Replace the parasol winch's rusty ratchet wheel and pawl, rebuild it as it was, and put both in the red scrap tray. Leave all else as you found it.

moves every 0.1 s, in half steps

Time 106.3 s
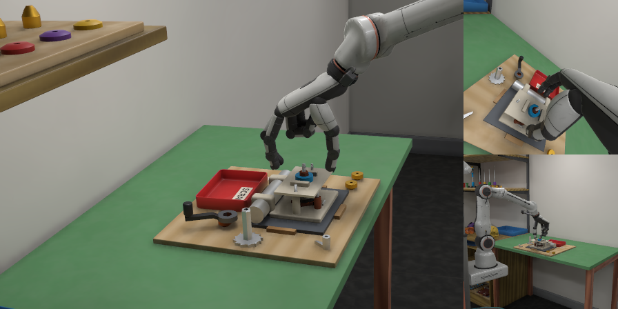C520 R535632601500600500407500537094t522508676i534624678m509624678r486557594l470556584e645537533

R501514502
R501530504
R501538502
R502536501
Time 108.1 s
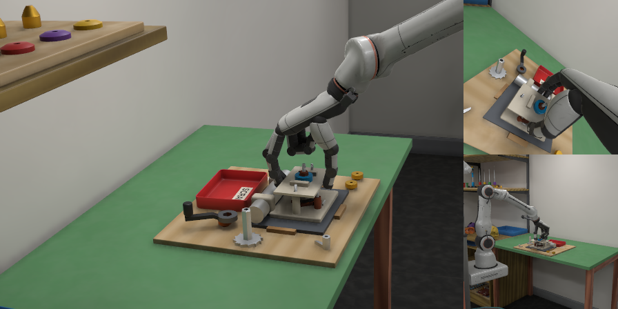C520 R535642602500600500407500537082t521515677i534618678m509618678r486557591l470556582e642537535

R502490501i500491500m500492499r500500496l501501496
R500482500r500500496l501501497
R500478500r500501496l500501497
R502476501r500501496l500501497
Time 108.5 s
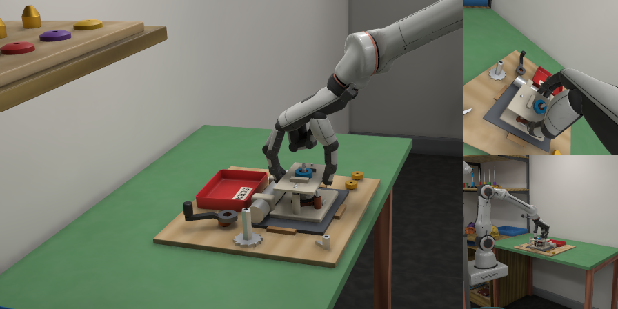C520 R535640602500600500407500537081t522515677i534617678m509617678r486557586l470557578e643537534

R502474501
R502470501i499492499r500501496l500501497
R503458503
R512448510
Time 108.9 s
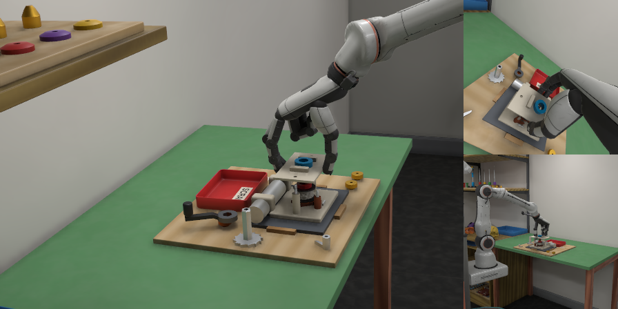C520 R536633602500600500407500537081t522515677i534617678m509618678r486558582l469559574e645537533

R534458533r499502498l500501498
R556478558498502499500
R566498572
R568512572
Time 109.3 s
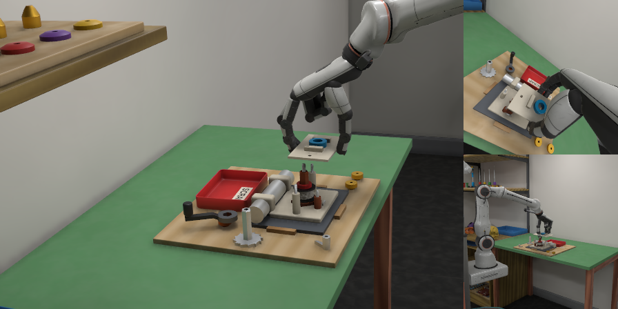C520 R546627613500600500408500538081t522515677i534617678m509618678r486560580l469560572e646537532

R569520570500502500500
R568528568
R562542564501502498500
R554556558501504498500
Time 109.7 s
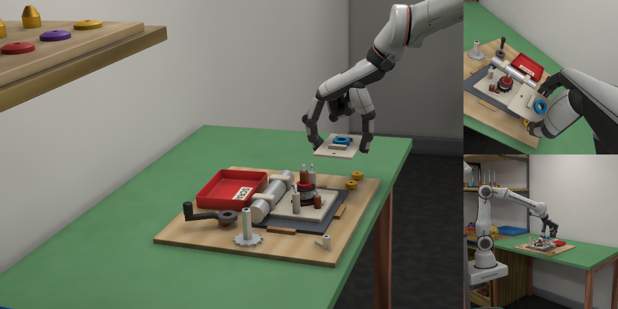C520 R561634628499600499408500539081t522515677i534617678m509618678r486560580l469560572e643537536

R541568543
R526570524502502499500
R515566513
R507552504
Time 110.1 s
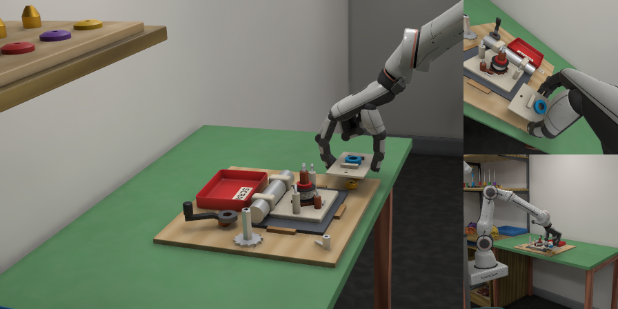C520 R567649635500600499409500540081t522515677i534617678m509618678r486560580l469560572e640538544

R502534501
R501520498
R501510498
R501504498
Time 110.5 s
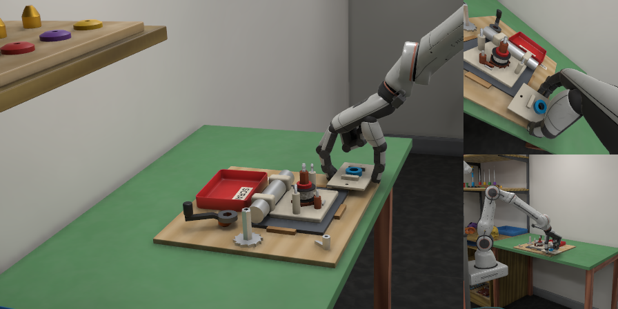C520 R567655635500600500409500541081t522515677i534617678m509618678r486560580l469560572e639539546

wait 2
Rt501508500i500496500m500496500
Rt501500500i500499500m500499500
Rt500499500i500501500m500501500
Rt500499500i500502500m500502500
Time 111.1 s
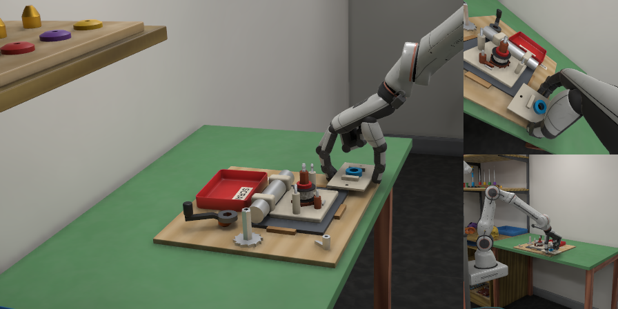C520 R567655635500600500409500541083t522513677i534618678m509618678r486560580l469560572e639539546

Rt500499500i500503500m500503500
Rt500498500i500503500m500503500
Rt500492500i500507500m500507500r500500504l501498504
Rt500493500r500498505l500498504
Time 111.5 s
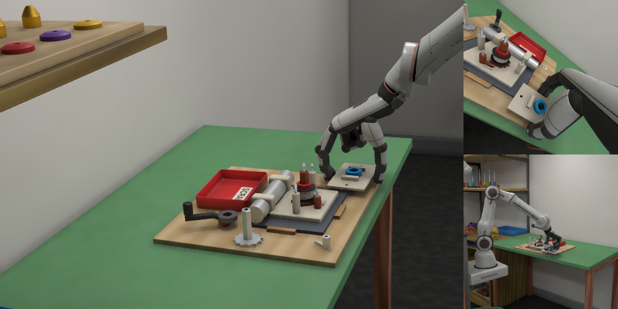C520 R567655635500600500409500541092t522510677i534623678m509623678r486560581l469559573e639539546

Rr500496506l501497508
Rr500498507l500499505
R500494500r500500506l500500504
R500484500r500501505l501500502
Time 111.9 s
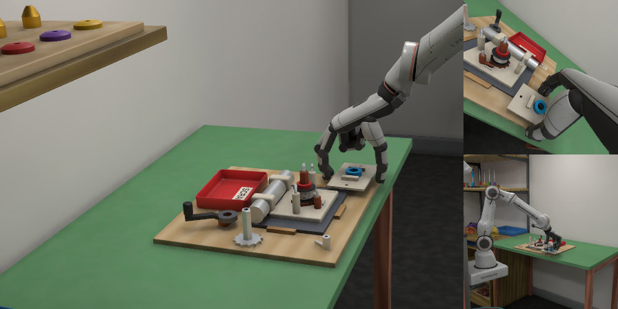C520 R567654635500600500409500541100t522505677i534627678m509627678r486557590l469557581e639539546

R501478498r500500503l501500502
R501480498r500500503l501500502
R500486500l500500502
Rl500499502
